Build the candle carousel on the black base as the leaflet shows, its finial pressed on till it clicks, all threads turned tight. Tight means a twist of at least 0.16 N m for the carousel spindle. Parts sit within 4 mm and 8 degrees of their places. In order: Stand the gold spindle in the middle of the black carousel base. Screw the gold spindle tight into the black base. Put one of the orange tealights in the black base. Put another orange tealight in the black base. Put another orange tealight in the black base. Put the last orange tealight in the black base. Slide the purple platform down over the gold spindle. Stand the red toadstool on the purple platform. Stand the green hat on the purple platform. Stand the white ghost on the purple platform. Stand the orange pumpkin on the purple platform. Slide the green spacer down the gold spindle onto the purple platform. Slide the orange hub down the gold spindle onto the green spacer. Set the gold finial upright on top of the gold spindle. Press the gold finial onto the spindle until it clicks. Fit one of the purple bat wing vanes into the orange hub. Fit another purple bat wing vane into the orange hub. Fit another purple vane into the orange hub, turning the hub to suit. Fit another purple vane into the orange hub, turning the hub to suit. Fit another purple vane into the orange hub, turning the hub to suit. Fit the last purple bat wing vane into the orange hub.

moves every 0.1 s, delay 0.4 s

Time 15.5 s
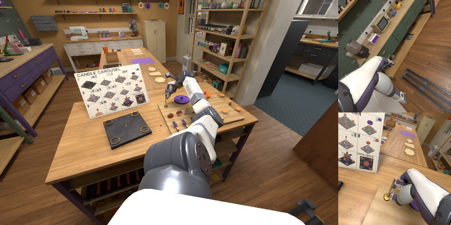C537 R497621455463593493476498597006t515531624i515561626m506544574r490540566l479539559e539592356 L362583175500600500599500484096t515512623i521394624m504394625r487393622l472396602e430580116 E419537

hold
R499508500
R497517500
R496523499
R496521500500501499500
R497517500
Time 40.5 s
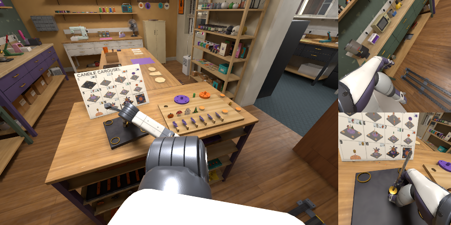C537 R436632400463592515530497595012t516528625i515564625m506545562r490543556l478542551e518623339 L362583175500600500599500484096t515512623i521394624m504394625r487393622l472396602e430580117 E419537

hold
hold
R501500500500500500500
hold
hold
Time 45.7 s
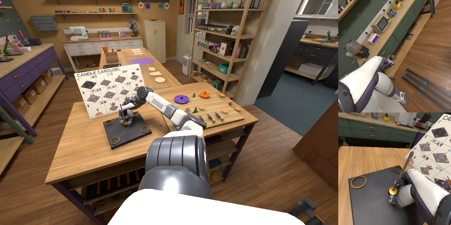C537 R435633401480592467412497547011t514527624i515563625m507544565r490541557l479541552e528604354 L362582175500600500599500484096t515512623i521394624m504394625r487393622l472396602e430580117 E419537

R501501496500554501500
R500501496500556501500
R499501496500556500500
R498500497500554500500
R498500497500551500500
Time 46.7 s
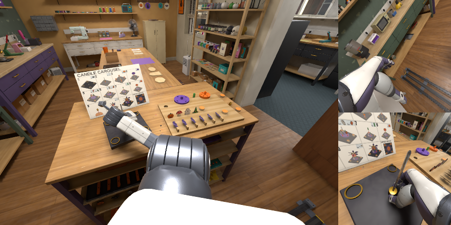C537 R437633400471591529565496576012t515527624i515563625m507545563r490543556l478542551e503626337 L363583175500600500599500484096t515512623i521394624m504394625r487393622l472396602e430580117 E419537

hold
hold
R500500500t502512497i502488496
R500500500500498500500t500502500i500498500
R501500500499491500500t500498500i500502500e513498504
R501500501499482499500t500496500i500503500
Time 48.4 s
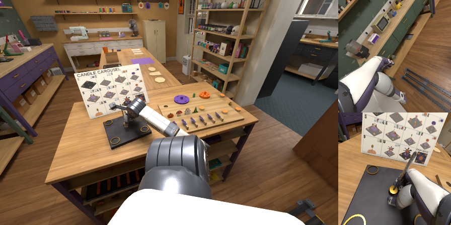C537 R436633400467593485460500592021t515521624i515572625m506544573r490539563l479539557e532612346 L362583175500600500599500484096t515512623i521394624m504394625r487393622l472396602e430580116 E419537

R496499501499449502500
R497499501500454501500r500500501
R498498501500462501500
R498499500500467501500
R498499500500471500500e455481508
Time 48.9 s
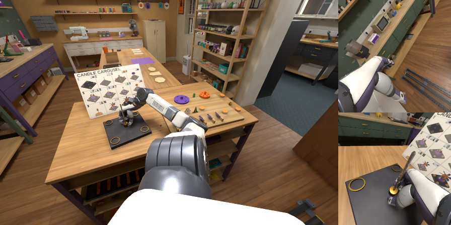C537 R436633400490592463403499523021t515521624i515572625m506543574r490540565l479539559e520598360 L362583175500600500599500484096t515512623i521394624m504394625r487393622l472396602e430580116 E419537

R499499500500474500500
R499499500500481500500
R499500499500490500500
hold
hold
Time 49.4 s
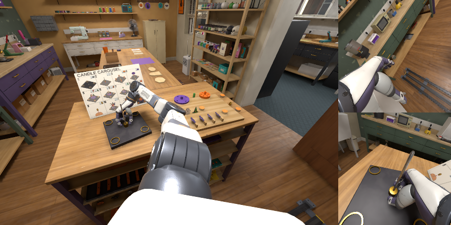C537 R435633400513592463408498461021t515522624i515572625m506543574r490540566l478539559e497588367 L362583175500600500599500484096t515512623i521394624m504394625r487393622l472396602e430580116 E419537

R500500500500500500500
hold
Rt500504500i500497500
hold
hold
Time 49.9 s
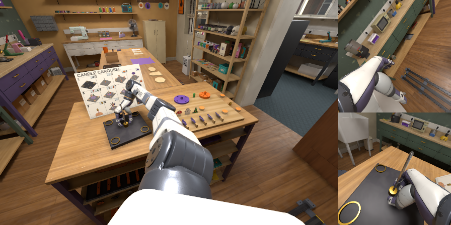C537 R435633400518592465414498450021t515522624i515572625m506543574r490540566l478539559e492586367 L362583175500600500599500484096t515512623i521394624m504394625r487393622l472396602e430580116 E419537

Rt500503500i500497500
Rt500503500
Ri500497500
Rt500498500i500497500
Ri500497500
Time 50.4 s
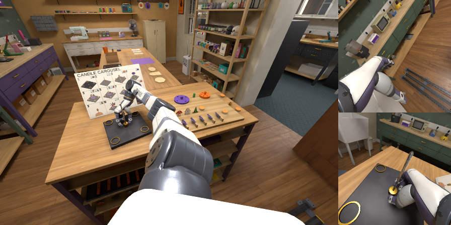C537 R435633400518592465414498450015t515526624i515569625m506543574r490540566l478539559e492586366 L362583175500600500599500484096t515512623i521394624m504394625r487393622l472396602e430580116 E419537

Ri500497500
Ri500496500
Rt500504500i500498500
Rt501511498i501491497m500500497r500501498l500500498
Rt501517496i502485495r500500497l501500497
Rt501513497i502488496m500500497r500500497
R500500500500501500500t501513496i502487496m500500497r500500497l501501497
R501500501500508500500m500500497r500500497
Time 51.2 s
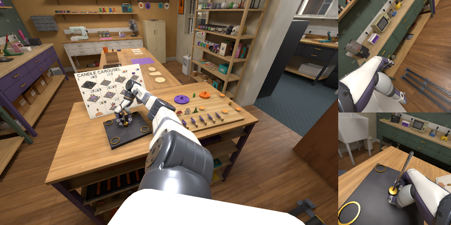C537 R435633400518592465414498450013t515526624i516565625m506544574r490540566l478539559e492586367 L362583175500600500599500484096t515512623i521394624m504394625r487393622l472396602e430580116 E419537

R502500501500516500500t501514496i502486496m500500497r500500497l500500498
R502500500500523500500i501486496m500500497r500500497l500500498
R502500500500527501500t502516496i502484495m500500497l500500498e541520493
R502500501500529501500t503518495i502482494m500500497r500501497l500501498e538526487
R502501501500534500500m500500497l500501498
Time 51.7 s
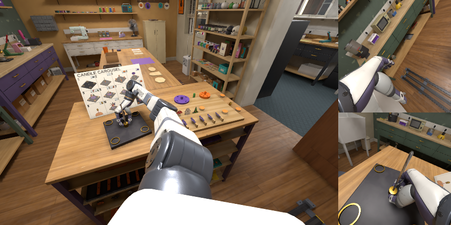C537 R436633400514592464409498459011t515528624i516565625m506544569r490540561l479540555e498588367 L363583175500600500599500484096t515512623i521394624m504394625r487393622l472396602e430580116 E419537

R502501500500542500500i502482494
R503501499500548500500m500501498r499501499l500501499e547530471
R504501499500552500500
R503501498501552500500
R503501497501552500500r500501499e519526470
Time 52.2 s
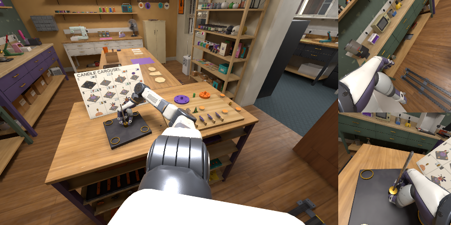C537 R436633400493592462401498515011t515527624i516564625m506544564r491541557l478541552e519599360 L362583175500600500599500484096t515512623i521394624m504394625r487393622l472396602e430580116 E419537

R502501497500552501500
R501501497500554501500
R500501497500555501500
R500501497500556500500
R499500497500556500500
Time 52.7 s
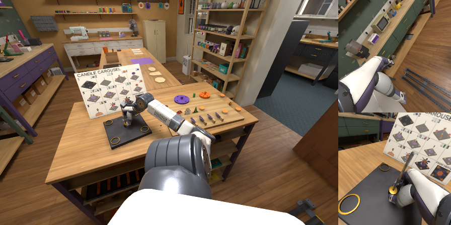C537 R436633400465592483451497587011t515528624i516565625m506545563r490542556l478542551e533613345 L362583175500600500599500484096t515512623i521394624m504394625r487393622l472396602e430580117 E419537

R499500497500554500500
R498500498500549499500e441507498
R498500498500539499500
R499500499500527499500
R499500500499514499500
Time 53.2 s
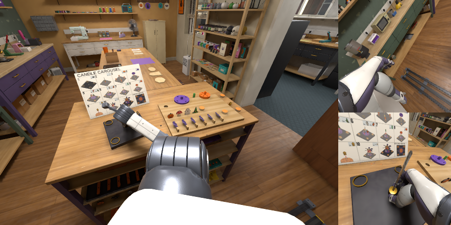C537 R437633400465591520544497590012t515527624i516564625m506545563r490542556l478542551e512626337 L363583175500600500599500484096t515512623i521394624m504394625r487393622l472396602e430580117 E419537

Rt502513497i501488497r500501500
Rt502507498i501493498
hold
Ri501493498
R500500500t501504499i500497499
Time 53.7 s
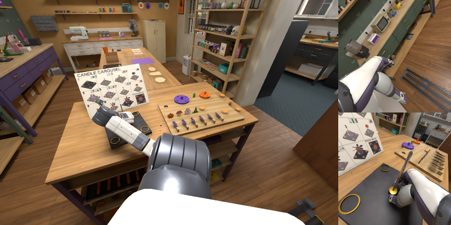C537 R436633400477592532576497564012t515527624i515564625m506545563r490542556l478542551e496626337 L362583175500600500599500484096t515512623i521394624m504394625r487393622l472396602e430580117 E419537

R500500500500499500500t500501500i499500500
R500500500500494500500t500498500i500502500
R501500500499486500500t500496500i500504500
R502500501499474500500t500495500i500506500m500499503r500498502l500499502e533499504
R502500502499461500500m500500506r500498504l500498503
R502500503499452500500m500500506r500498507l501498506
R502500503499447500500m500500506l500499504e556484507
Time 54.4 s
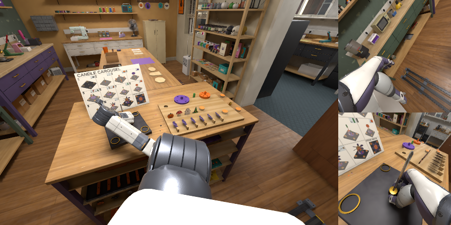C537 R436633400475592530572497569015t515525624i515567625m506545563r490543556l478542551e499626337 L362583175500600500599500484096t515512623i521394624m504394625r487393622l472396602e430580116 E419537

R501499503499445500500m500499505l500500503
R500499503499444500500r500500502l500500502
R499499504499445501500m500500502r500500502
R498499504500446502500m500500502r500500502
R498499504500448502500l501500501
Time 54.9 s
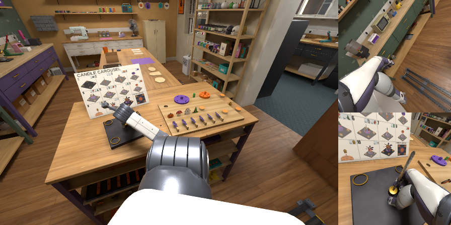C537 R436633400463593503506499600022t515521624i515573625m506544571r490541563l478540557e525620341 L362583175500600500599500484096t515512623i521394624m504394625r487393622l472396602e430580116 E419537

R497500504500448502500e483474528
R496500503499447501500e468475530
R495499501499448501500
R496498501500452501500
R498498501500459502500
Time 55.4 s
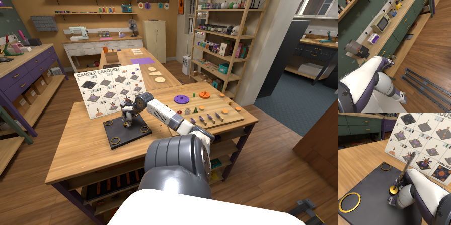C537 R436633400476593471422500563022t515521624i515573625m506543574r490541565l479540559e530605353 L362583175500600500599500484096t515512623i521394624m504394625r487393622l472396602e430580116 E419537

R499499501500464501500
R499500500500468501500
R499499500500473500500e457481506
R498499499500478500500
R499499500500487500500
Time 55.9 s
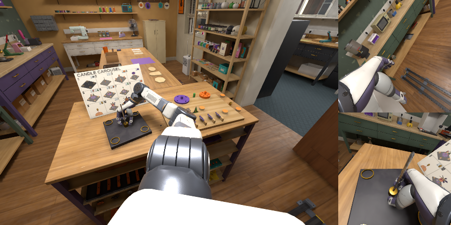C537 R435633400504592461401498485022t515521624i515573625m506543574r490541566l479540559e507592365 L362582175500600500599500484096t515512623i521394624m504394625r487393622l472396602e430580117 E419537

hold
hold
hold
Ri500499500
Rt500504500i500495500
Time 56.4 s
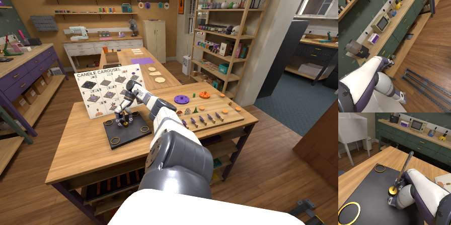C537 R435633400517592465414497450022t515521624i515573625m506543574r490541566l479540559e492586367 L362583175500600500599500484096t515512623i521394624m504394625r487393622l472396602e430580117 E419537

hold
Ri500495500
Rt500503500i500495500
Ri500495500
Rt500503500i500495500
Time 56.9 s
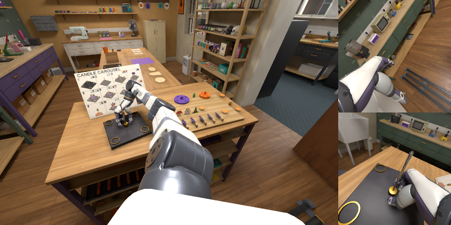C537 R435633400517592465414497450017t515523624i515569625m506543574r490541566l479540559e492586367 L362583175500600500599500484096t515512623i521394624m504394625r487393622l472396602e430580116 E419537

Rt500499500i500498499
Rt501507499i501491498m500500499r500500499
Rt501515496i502485495m500500497r500500497l500500497
Rt502520494i503481493
R501500500501505500500m500500497r500500497
R501500501501514500500t502519495i503480494m500500497r500500497l501501498
R502500501500522500500i503481494m500500497l501501498
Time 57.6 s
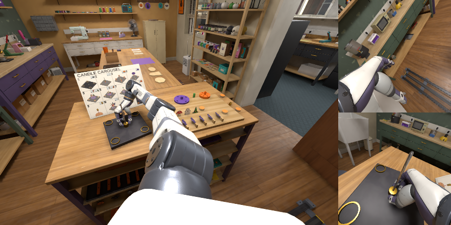C537 R435633400517592465414497450013t515526624i515564625m506543574r490541565l479540559e492586367 L362583175500600500599500484096t515512623i521394624m504394625r487393622l472396602e430580116 E419537

R502500500500527501500m500500497r500500497l500501498e541520494
R502500501500529501500m500500497l500500498e539527487
R502501501500533501500m500500497r500501497l500500498
R503501500500541500500
R504501499500548500500m500500497l500501498e549531471
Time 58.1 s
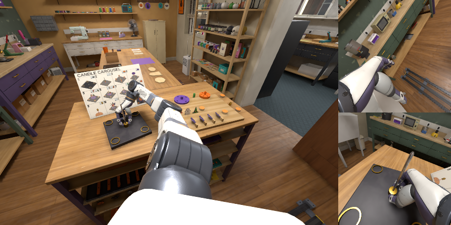C537 R435633400510592463405498469011t514527624i515564625m507543569r490541561l479541555e505591366 L362583175500600500599500484096t515512623i521394624m504394625r487393622l472396602e430580116 E419537

R505501499500552501500t502520494r499501498
R504501499500553501500
R503501498501553501500m500501499e522526469
R503501497501553501500
R502501497500554501500
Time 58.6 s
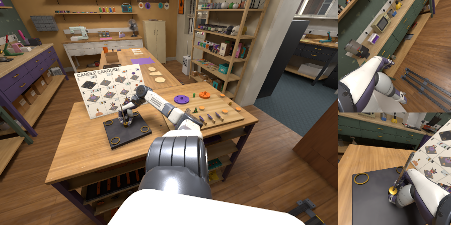C537 R436633400484593466407497537011t514527624i515564625m507544565r490541557l479541552e527605354 L362583175500600500599500484096t515512623i521394624m504394625r487393622l472396602e430580116 E419537

R501501497500555501500
R501501496500556500500
R500501496501556500500
R499500497500554500500
R499500497500550500500
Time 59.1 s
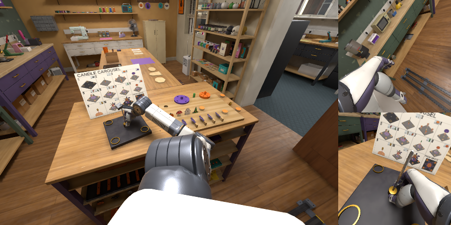C537 R436633400462592494474496597012t515527624i515564626m507544563r490542556l478542551e528619340 L362583175500600500599500484096t515512623i521394624m504394625r487393622l472396602e430580117 E419537

R498500498500541500500
R499500499500529499500e463498500
R500500500500516499500
R500500500
hold
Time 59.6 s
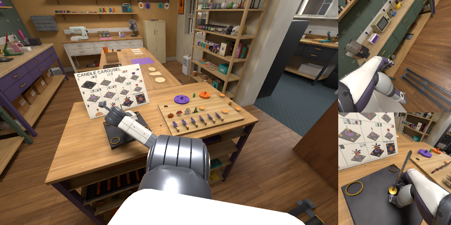C537 R437633400471592528562496578012t515527624i515564626m507544563r490542556l478542551e501627335 L363583175500600500599500484096t515512623i521394624m504394625r487393622l472396602e430580117 E419537

hold
Rt501511498i502489497r500501500
R500500500500498500500t500501500i500499500r500500499
R500500500499491500500t500498500i500502500r500499500
R500500501498482500500t500496500i500504500r500499500
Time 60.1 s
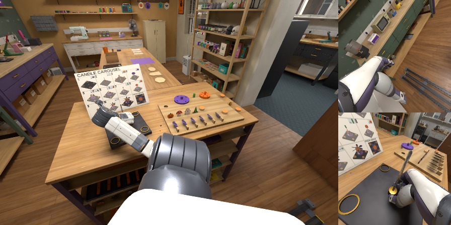C537 R436633400477592533576495565012t515527624i515564626m507544563r490542556l478542551e496627336 L362583175500600500599500484096t515512623i521394624m504394625r487393622l472396602e430580116 E419537

R501500502498469500500t500493500i500508500m500500502r500499502l500499501
R502501503498457500500t500495500i500507499m500499506r500501504l500499503e552495506
R502500503498449500500t500499500i500504500m500500506r500500504l500499503
R501499503498446500500t500501500m500500506r500499503l501498506
R500499503499444501500i500499500m499500505r500497504l500500503
R499500503499445501500m499499504l500500503
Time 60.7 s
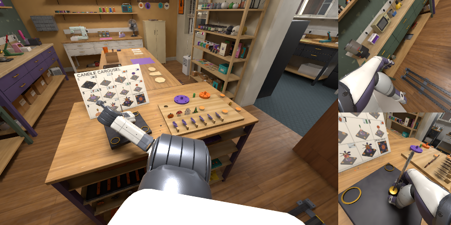C537 R436633400469593522552497586021t515521624i515571626m507544564r490541557l478541552e510626337 L363583175500600500599500484096t515512623i521394624m504394625r487393622l472396602e430580116 E419537

R499499504500445502500m500500502r500500502l500500502
R498499504500447502500m500500502r500500502l501499502
R498499504500448502500
R497499503499448502500r500501502l501500501
R496499502499447502500r500501501
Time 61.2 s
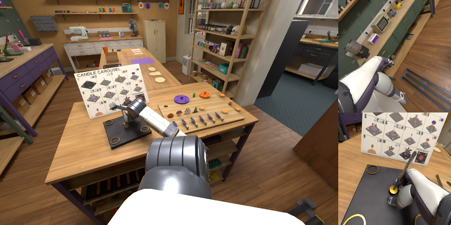C537 R436633400467593485460500592021t515521624i515572625m506543573r490539563l478540557e530614345 L362583175500600500599500484096t515512623i521394624m504394625r487393622l472396602e430580117 E419537

R495499501499447501500r500501501
R496499501500452501500
R498498501500461501500
R499499500500466501500
R499499500500470501500
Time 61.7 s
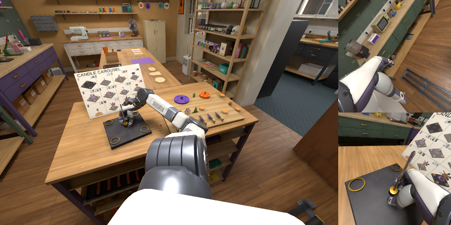C537 R435633400490592462403499523021t515521624i515572625m506543574r490540566l479539559e519598360 L362582175500600500599500484096t515512623i521394624m504394625r487393622l472396602e430580116 E419537

R499499500500475501500
R499499500500483500500
hold
hold
hold
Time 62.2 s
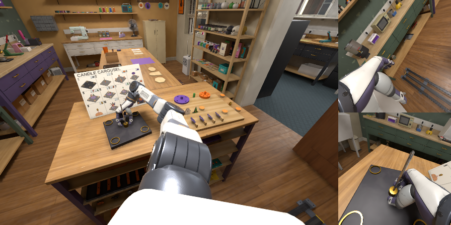C537 R435633400513592463408497460021t515521624i515572625m506543574r490540566l479539560e496588366 L362583175500600500599500484096t515512623i521394624m504394625r487393622l472396602e430580117 E419537

R499500500500500500500
hold
hold
Rt500505500i500495500
hold
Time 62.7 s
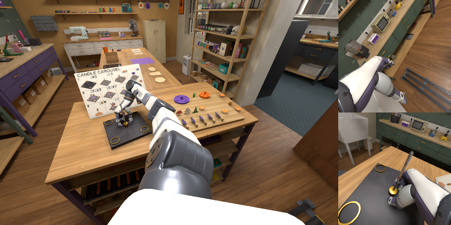C537 R435633400517592465413497450021t515521624i515572625m506543574r490540566l479539560e491587366 L362582175500600500599500484096t515512623i521394624m504394625r487393622l472396602e430580117 E419537

Ri500495500
Rt500504500i500495500
Rt500499500i500495500
Ri500495500
Rt500505499i500496499
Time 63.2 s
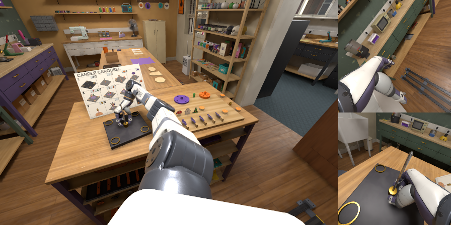C537 R435633400517592465413497450015t515525624i515568625m506543574r490540566l479539560e491587366 L362583175500600500599500484096t515512623i521394624m504394625r487393622l472396602e430580116 E419537

Rt501513497i502489496m500500497r500501498l500500498
Rt502520495i503482494r500500497
Rt502521494i503481493m500500497l501500497
R500500500500501500500m500500497r500500497e506497501
R501500500500508500500m500500497r500500497l501500498e520501501
R501500500500517500500m500500497r500500497l500500498
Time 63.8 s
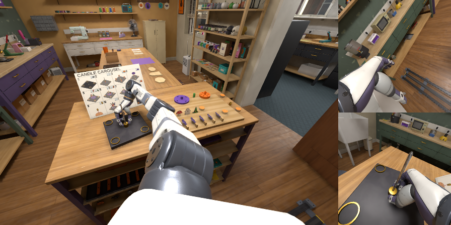C537 R435633400517592465413497450012t515526624i516564625m506543573r490540565l479539559e491587366 L362583175500600500599500484096t515512623i521394624m504394625r487393622l472396602e430580116 E419537

R501500500500524500500m500500497r500500497l500500498e540516495
R501500500500528501500e539525490
R502501500500531501500i503482494m500500497r500501497l500501498e540530484
R502501500500538501500
R503501499500545500500m500500497l500501498
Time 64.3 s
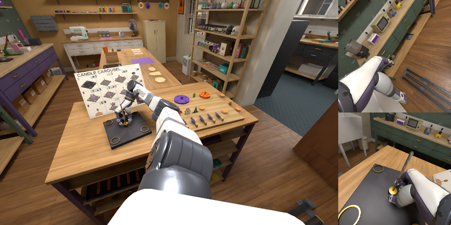C537 R435633400512592463407498464011t515527624i515564625m506544568r490540560l479540555e502589366 L362583175500600500599500484096t515512623i521394624m504394625r487393622l472396602e430580116 E419537

R503501499500550500500e546532468
R503501498500551501500m500501498r499501499l500501499
R502501497501552501500
R502501497501553501500e515528469
R501501497500552501500t504519494m500501500r500502499
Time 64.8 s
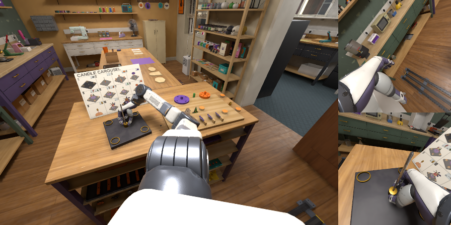C537 R436633400487592464404498528011t514527624i516564625m506544564r490541557l479541552e525604355 L362583175500600500599500484096t515512623i521394624m504394625r487393622l472396602e430580116 E419537

R500501496500552501500
R499501496500552500500
R498501496500552500500
R498501497500553500500
R497500497501552500500
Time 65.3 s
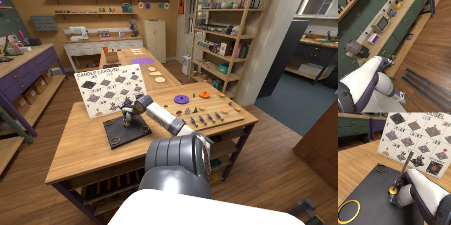C537 R436633400463592488463497593012t514528624i516564625m506545563r490542556l478542551e529618341 L362582175500600500599500484096t515512623i521394624m504394625r487393622l472396602e430580117 E419537

R496500497500551499500
R496500498500548499500
R496500498500539500500e444500491
R497500499500528500500t505519494l500500499e453500485
R498500499500515499500
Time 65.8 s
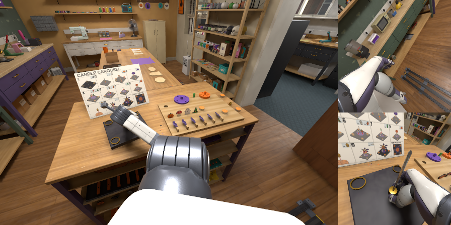C537 R436633400467591523551497586012t514528624i516564625m506545563r490543556l478542551e504628335 L362583175500600500599500484096t515512623i521394624m504394625r487393622l472396602e430580117 E419537

hold
hold
hold
hold
Rt503511498i501489497e495502495
